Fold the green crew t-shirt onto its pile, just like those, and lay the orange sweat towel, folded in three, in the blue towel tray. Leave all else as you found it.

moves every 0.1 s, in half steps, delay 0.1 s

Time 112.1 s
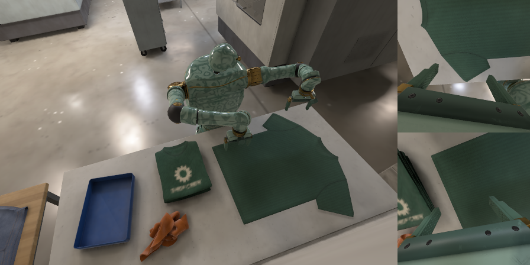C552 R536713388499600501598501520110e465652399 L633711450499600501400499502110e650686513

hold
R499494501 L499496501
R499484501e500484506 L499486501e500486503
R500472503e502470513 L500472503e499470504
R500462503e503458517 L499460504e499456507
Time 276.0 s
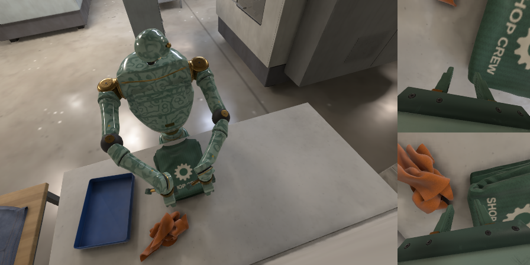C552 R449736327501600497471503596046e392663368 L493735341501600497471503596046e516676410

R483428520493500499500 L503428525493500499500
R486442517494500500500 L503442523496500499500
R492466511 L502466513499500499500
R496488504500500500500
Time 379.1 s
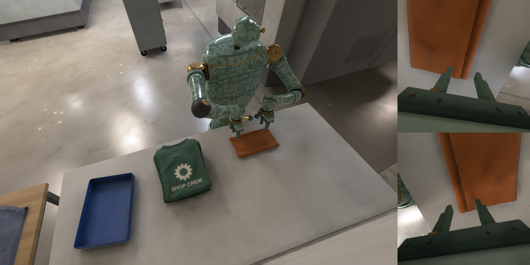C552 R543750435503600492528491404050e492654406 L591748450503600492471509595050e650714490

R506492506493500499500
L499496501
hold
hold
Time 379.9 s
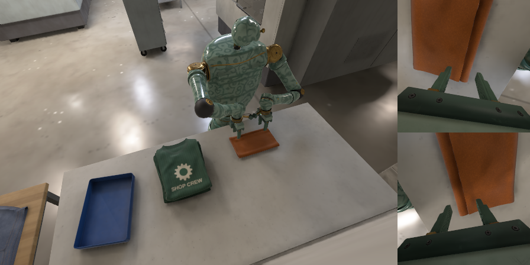C552 R545751436504599487528487405055e496654407 L590750449504599487471514595055e648715491

R503526491 L503524494
R503524491 L501524496e487518518
R501518496 L500520497
R500514500500500500503 L500514500
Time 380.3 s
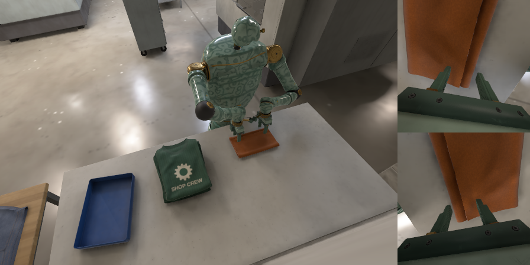C552 R545757434504599487528487405055e496659407 L590756448504599487471513595058e646719495

R500512500 L500512500
R500514500 L500514500
R500514500 L499514501
R501512501 L500512503
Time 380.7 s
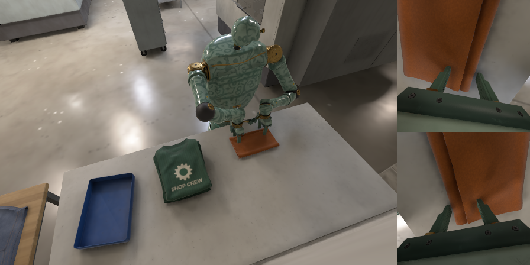C552 R545760434504599487528487405058e497661407 L590759448504599487471514595058e645721497

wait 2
L500502500
hold
R500504500499500499496 L500502500501500499496
L501502499
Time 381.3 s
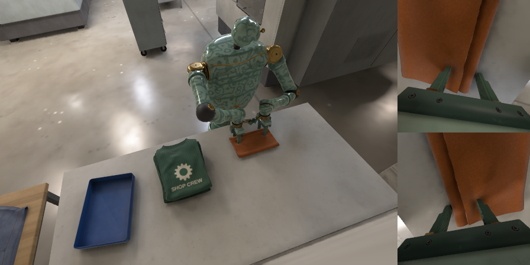C552 R545760434504599487528487405058e497662407 L590760448504599487471514595058e645721498

R500504497500500500496 L501502496500500500496
R501504496
R501502493500500500496 L501500496500500500496
L503500494
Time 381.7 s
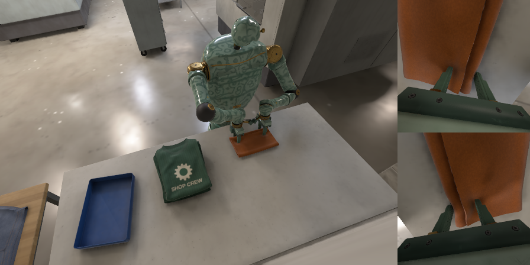C552 R545761434504599487528486405050e497662407 L590760448504599486471514595050e645721497

R500502494500500500496 L503502494501500501497
R500502494 L501500496
R501502496500500500496 L501500496501500499496
R500502494 L501502496
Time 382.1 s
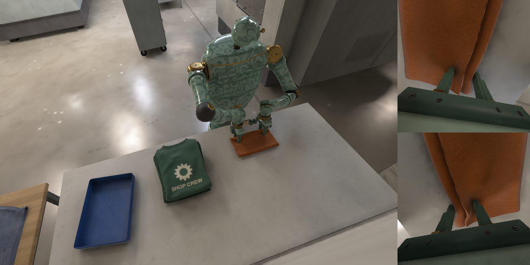C552 R546761432504599487528486405042e497662407 L590760447504599487471514595043e645721497

R500502494501500499496 L501502496500500500496
R501502493 L501500496
R501502496501500501496 L503500497500500500496
R500502494 L503502494
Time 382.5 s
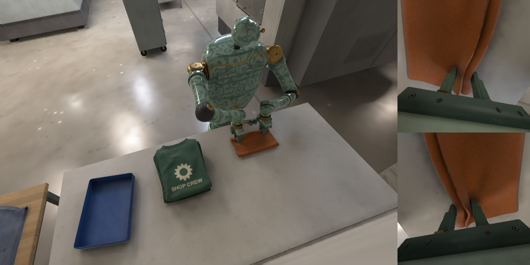C552 R546760431505599487528486405034e496662406 L590759446504599486471514595035e645721496

R500502494500500500496 L503502494501500499496
R500502494
R501502496501500501496 L503500497501500501495
R501502496 L503500494
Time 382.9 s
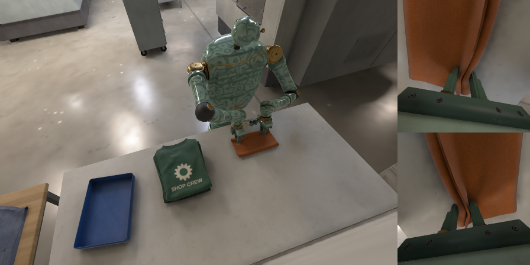C552 R546760430505599487529486405027e496661406 L591759445505599487472514595027e644721495

R501502496500500500496 L503502494500500500496
R501502493 L501502496
R500502494500500500495 L501502496500500500495
R501502493 L503500494
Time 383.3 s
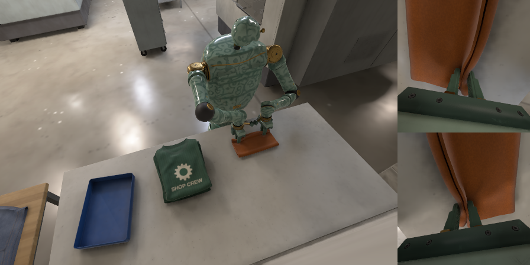C552 R547760430504599487529486405019e496661406 L591759444504599487472514595018e645720495

R501502493500502500495 L504500493500500500495
R501502493 L503502494
R500502497500500500496 L501502496501500499496
hold
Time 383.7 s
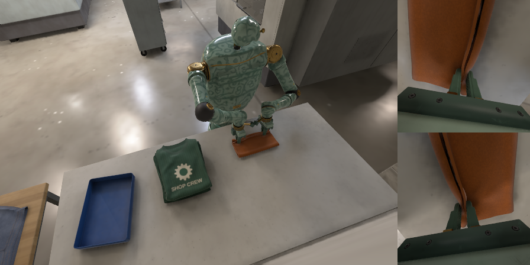C552 R547760428504599487528486405013e496661406 L592759443504599487472514595012e645720495

hold
hold
R500492497501498501497 L501492499500498500497
R500482494501496501505 L503482494500496500500
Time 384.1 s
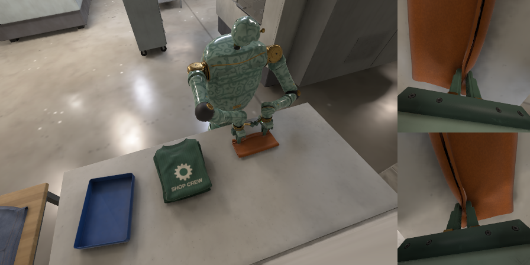C552 R547760428504599487528486405012e496661406 L592759443504599487472514595011e644720494

R501476493 L503474491501496501497
R503474491500498500505 L501472490e501490482
R501470490 L503470489500500500497
R503468489501500501500e492468500 L503468489501500501500
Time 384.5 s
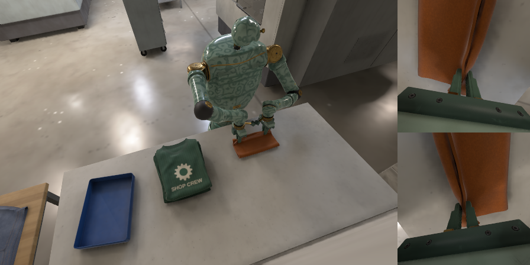C552 R547756427504599487530487406011e495657406 L592755441504599488470513594011e645718491

R504466487e493468501 L504466487
R506464486503500500500e492470503 L504464484503500500500
R504460484504500501500 L504460484
R503456480 L504456482504498501500
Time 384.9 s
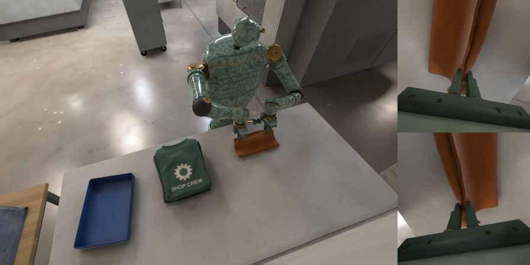C552 R548748424504599489530488405011e493651407 L593747438504599489470512595011e647713486

R505452477504498501500 L504452479
R507452476504498501500 L505450477504500501500
R505452475504498501500 L505450477504500501500
R507450473504498501500 L507450476504498501500
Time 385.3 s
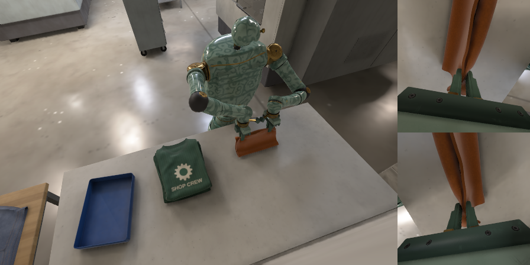C552 R550739419503600492531491405011e490644408 L594738434503600491469509595011e650704478

R507452473504498501500 L504452476504498501500
R505454475504498501500 L504454476506498503500
R505456475503496503500 L504456479503496503500
R505458475503496503500 L504458482501494501500
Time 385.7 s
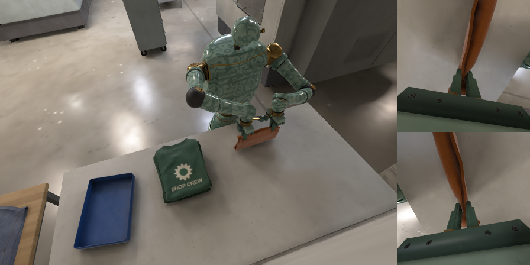C552 R551728413502600495532494405011e487638409 L596728428502600495468505595011e651694471

R507460473501492501500 L501460484503492500500
R505462469503488500500 L498460487504488501500
R507460465504482501500 L496460490503484503500
R510460462503478503500 L494460492503480503500
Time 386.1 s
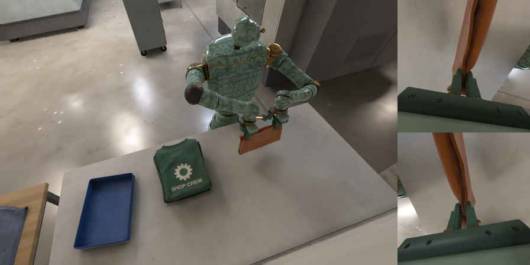C552 R552720407501600497538497407011e486635410 L596719425502600497462503592011e652685466

R510462462501476501500 L493462493501476501500
R510464459501476501500 L491462494501474501500
R510466459501474501500 L487464496503474503500
R512468462501472501500 L486468497503474503497
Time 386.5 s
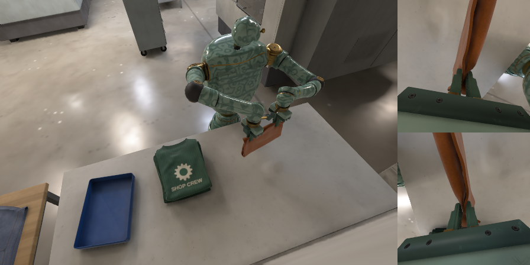C552 R555712398501600499553499415011e487632411 L595711423501600499447502585010e652676463

R514472463500472500500 L486474497501472501500
R515478465500472500500 L486476497501472501500
R514482466499474501500 L484480496501474501500
R514486469499476501500 L484484496500476500500
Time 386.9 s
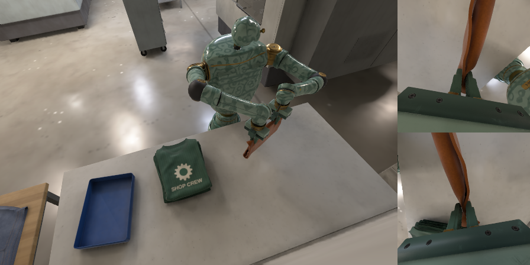C552 R558706390500600501569500427011e491631412 L592705422500600500431500573010e650668461

R512488470500476500500 L486488497500478500500e487488490
R514490472500476500500 L484488496500476500500
R515490473499476499500 L483490494500476500500
R517490474499476499500 L483490494499476501500
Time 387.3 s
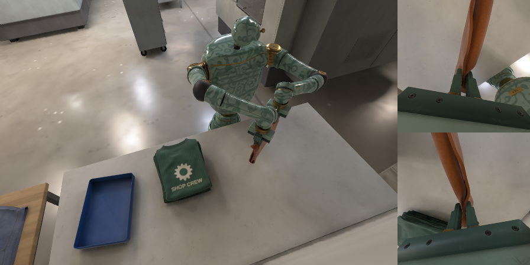C552 R561703383500600501580501440011e497632412 L589702421500600501420500559010e648664459

R515490476500476500500 L483490494499476501500
R515492476499476501500 L483492494500476500500
R517492477497476500500 L482492496500476500500
R518492479499476499500 L479492496500474500500
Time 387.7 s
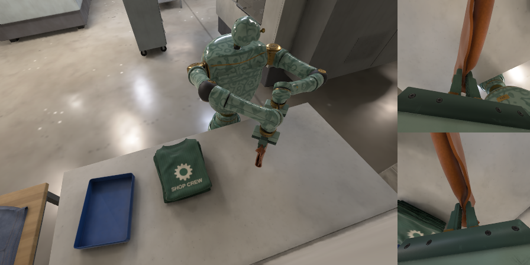C552 R564702378500600501590501456011e502634412 L585701419500600500410500544010e645660457

R518494481500476500500 L480492494500474500500
R518496481500474500500 L480494494500474500500
R518496481500474500500 L479494493499474501500e484492490
R520496483499474499500 L479496493499474501500e480492489
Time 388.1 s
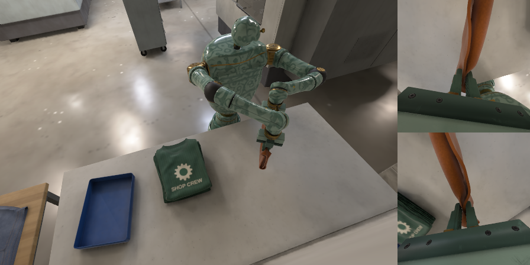C552 R568701373500600501596500473011e509636413 L581699418501600501404500527010e642656454

R520496486499474499500 L479496493500474500500e482492490
R517496489499476501500 L479496493500476500500
R511498494499484501505 L486498497499484501500
hold
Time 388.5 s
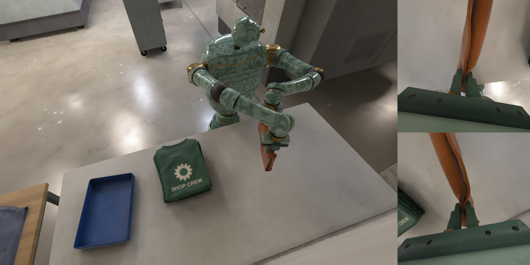C552 R572700369500600501600500491011e516640415 L576699416500600501400500509010e638655452

hold
L499500501
hold
hold
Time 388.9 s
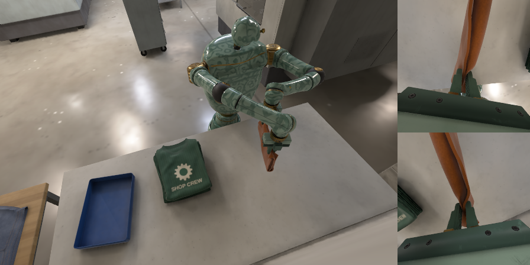C552 R573700369500600500600500494011e517640415 L576699416500600500400500506010e638654452

hold
hold
hold
hold
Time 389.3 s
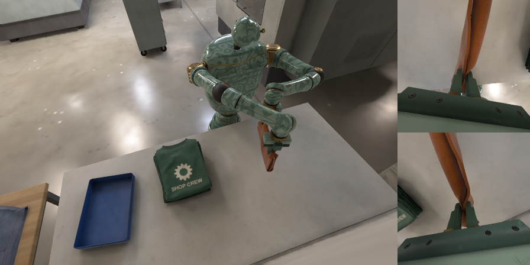C552 R573700369500600500600500494011e517640415 L576699416500600500400500506010e638655452

hold
hold
hold
hold
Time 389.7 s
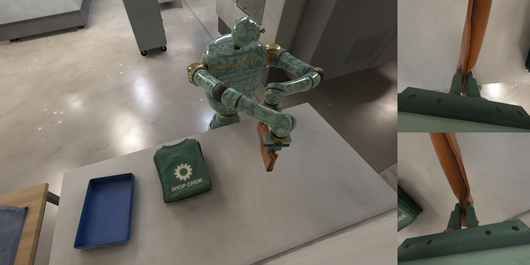C552 R573700369500600500600500494011e517640415 L576699416500600500400500506010e638655452

hold
hold
hold
B500498500
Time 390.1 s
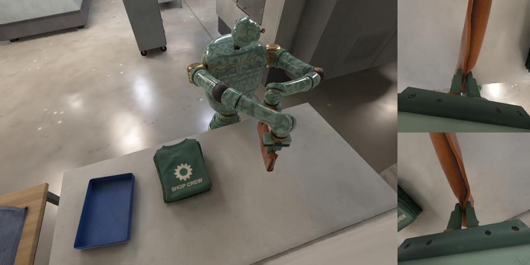C552 R573700369500600500600500494011e517640415 L576699416500600500400500506010e638655452

B500494500
B500489500
L497498500501498499500 B500484500
B501479500
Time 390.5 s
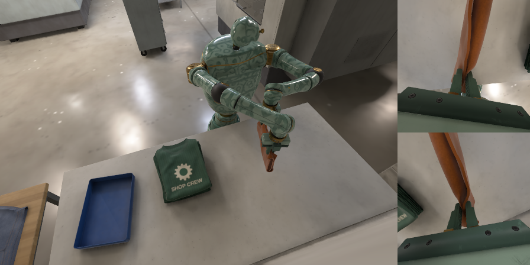C552 R571700368500600500600500494011e515640414 L574699415500600500400500506010e636655451

B501475500
B500470500
B500465499
B501461499
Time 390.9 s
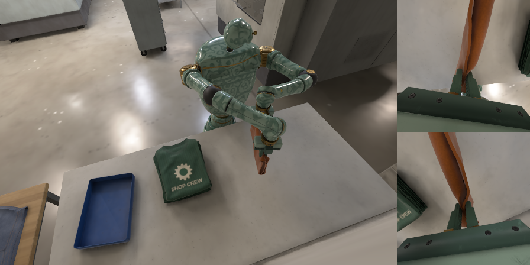C552 R561700365500600500600500494011e505640411 L564699412500600500400500506010e625654448

B501457500
B501453500
B501450500
B501447500
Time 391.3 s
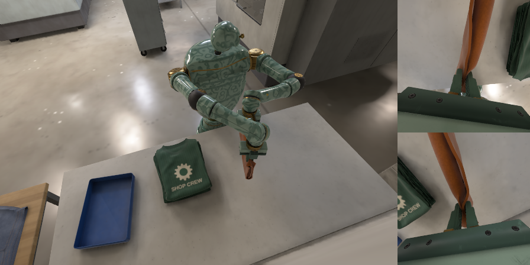C552 R543700359500600500600500493011e488640405 L546699406500600500400500506010e608654442

B501443500
B501441499
B501439499
B501436500
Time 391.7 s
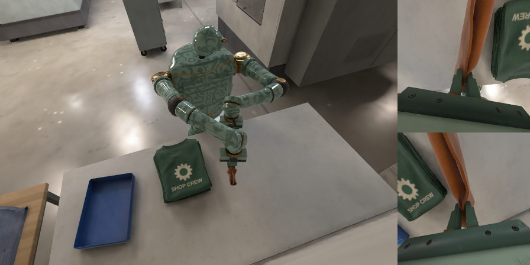C552 R520700351500600500600500493011e465640397 L523699398500600500400500506010e585654434

B501434500
B501433500
B501433499
B501431499
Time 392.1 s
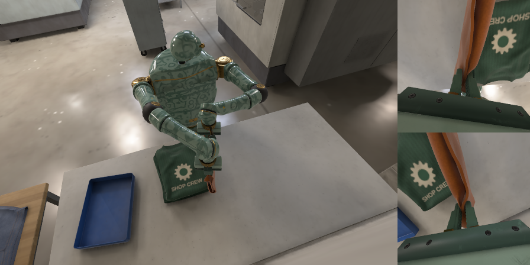C552 R494700342500600500600500493011e438640389 L497699389500600500400500506010e559654425

B501431500
B502431500
B502432500
B501433500
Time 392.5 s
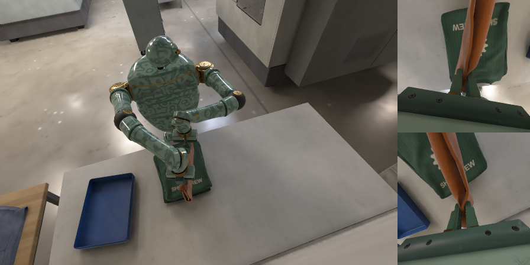C552 R465700333500600500600500493011e410640379 L468699380500600500400500506010e531654415

B501433499
B501435499
B501437500
B501439500
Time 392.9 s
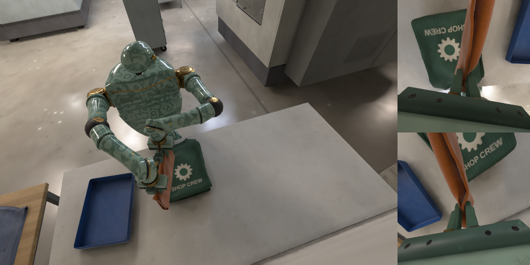C552 R438700324500600500600500493011e383640370 L441699370500600500400500506010e504654406

B501442500
B501444500
B501448499
B501451499
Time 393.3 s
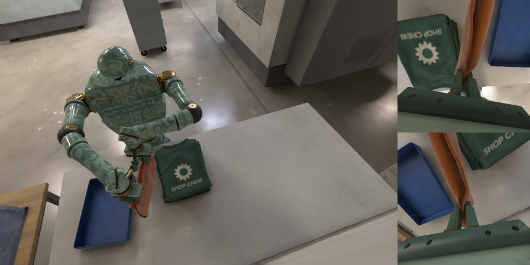C552 R414700316500600500600500493011e359640362 L417699362500600500400500506010e480654398

B501455500
B501458500
B500462500
B500467500
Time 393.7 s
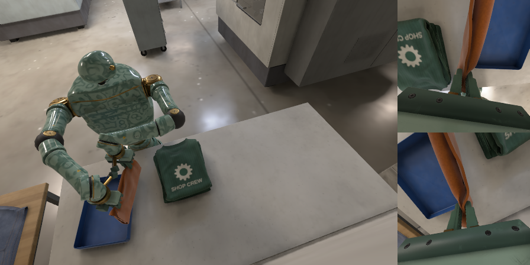C552 R395700309500600500600500493011e340640356 L398699356500600500400500506010e461654392

B501471500
B501476500
B500481500
B500485500
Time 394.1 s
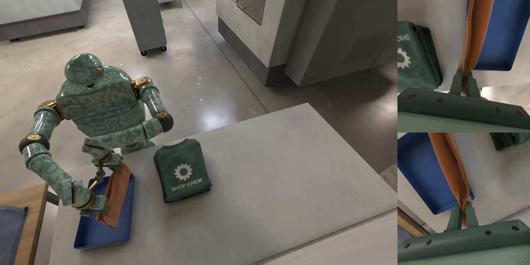C552 R383700305500600500600500493011e328640352 L386699352500600501400500506010e449654388

B500490500
hold
hold
hold
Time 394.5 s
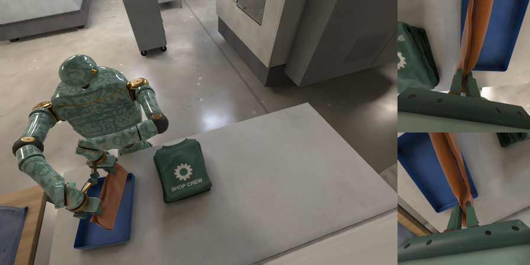C552 R379700304500600500600500493011e324640350 L382699350501600501400500506010e444654386

hold
hold
hold
hold
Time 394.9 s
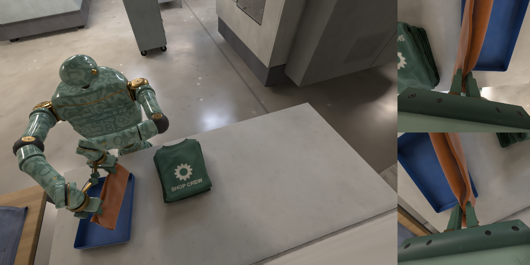C552 R379700304500600500600500493011e324640350 L382699351500600500400500506010e444654386

hold
hold
hold
hold
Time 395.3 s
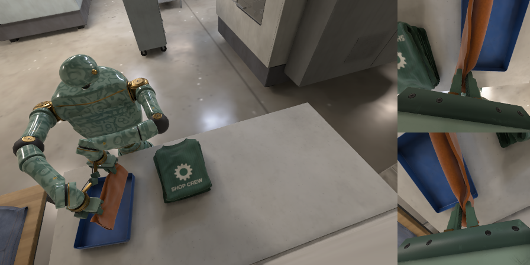C552 R379700304500600500600500493011e324640350 L382699351500600500400500506010e444654386

hold
hold
hold
hold
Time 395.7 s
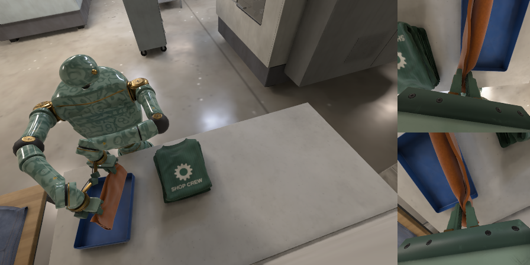C552 R379700304500600500600500493011e324640350 L382699351500600500400500506010e444654386

hold
hold
hold
hold
